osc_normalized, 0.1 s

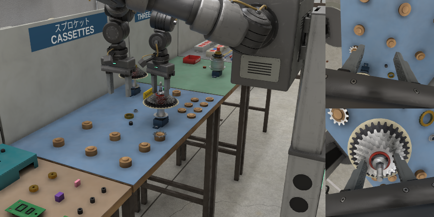R 468 9 144, 0 0 -100, 97 -25 0, 54. L 499 253 217, 0 0 -100, 100 0 0, 60. Base. Camera -190 1253 648, 43 -82 -38, -89 -46 0

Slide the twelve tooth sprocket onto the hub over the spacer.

[-0.002, 0.000, 0.024, 0.000, 0.000, 0.000, 0.01, -0.016, -0.020, -0.026, 0.000, 0.000, 0.000, -0.09, 0.000, 0.000, 0.000]
